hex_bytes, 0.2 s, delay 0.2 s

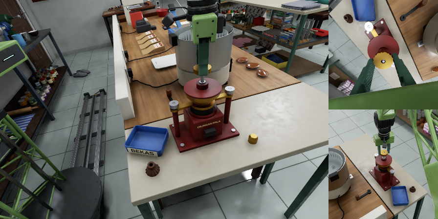R 73 220 433, 0 100 0, 6 0 100, 47. Base. Camera 461, -8 62 78, 99 13 0

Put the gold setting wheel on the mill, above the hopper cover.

7FF800840800800800A05800800800
